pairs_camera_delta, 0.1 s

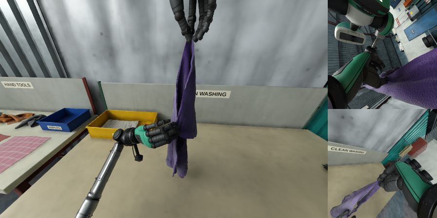R 70 -186 279, 25 77 59, 80 -51 32, 0, tips 14 41 124, 23 50 126, 3 49 125, -13 47 122, -28 49 110. L 34 69 365, 92 -38 8, -14 -12 98, 30, tips 15 -24 124, 21 -69 126, 4 -69 126, -12 -70 122, -28 -71 109. Base. Head 6 24. Camera 1396, -1 -89 -46

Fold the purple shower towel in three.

R: position x=+0 y=+0 z=+0 thumb thumb_x=+3 thumb_y=+21 thumb_z=-9 index index_x=-3 index_y=-14 index_z=-6 middle middle_x=+1 middle_y=-4 middle_z=-2 ring ring_x=+0 ring_y=+0 ring_z=+0 little little_x=+0 little_y=+1 little_z=+0 | L: position x=+0 y=+0 z=+0 grip=+1 thumb thumb_x=+0 thumb_y=+0 thumb_z=+0 index index_x=+0 index_y=+0 index_z=+0 middle middle_x=+0 middle_y=+0 middle_z=+0 ring ring_x=+0 ring_y=+0 ring_z=+0 little little_x=+0 little_y=+0 little_z=+0 | base forward=+0 left=+0 turn_left=+0.0
